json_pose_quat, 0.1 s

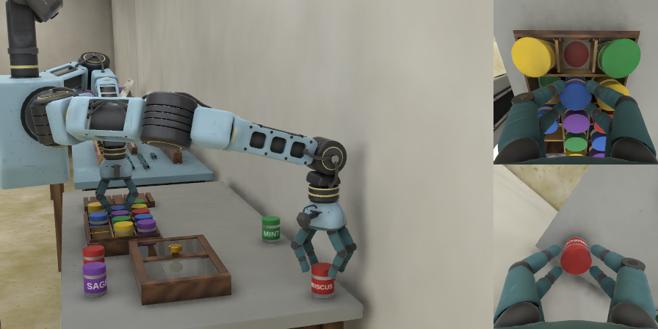R 501 -537 62, 0 0 -100, -47 88 0, 42, tips 19 -29 131, 19 29 131, -19 29 131, -19 -29 131. L 276 90 69, 0 0 -100, 98 -22 0, 26, tips 19 21 130, 19 -22 130, -19 -22 130, -19 20 131. Base. Camera -191 -1530 502, 46 87 -19, 88 -47 -1
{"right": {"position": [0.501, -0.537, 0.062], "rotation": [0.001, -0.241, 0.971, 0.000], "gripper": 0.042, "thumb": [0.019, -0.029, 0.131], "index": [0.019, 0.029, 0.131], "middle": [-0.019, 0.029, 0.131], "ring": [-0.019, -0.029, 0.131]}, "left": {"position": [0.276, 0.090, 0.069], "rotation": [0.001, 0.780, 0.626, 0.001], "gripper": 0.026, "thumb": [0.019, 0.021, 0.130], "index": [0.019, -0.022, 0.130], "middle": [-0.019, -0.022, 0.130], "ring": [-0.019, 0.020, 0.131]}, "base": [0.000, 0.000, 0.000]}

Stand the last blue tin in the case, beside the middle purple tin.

{"right": {"position": [0.501, -0.536, 0.061], "gripper": 0.033, "thumb": [0.019, -0.024, 0.131], "index": [0.019, 0.025, 0.131], "middle": [-0.019, 0.025, 0.131], "ring": [-0.019, -0.025, 0.131]}, "left": {"gripper": 0.013, "thumb": [0.019, 0.020, 0.130], "index": [0.019, -0.021, 0.130], "middle": [-0.019, -0.021, 0.130], "ring": [-0.019, 0.019, 0.130]}}
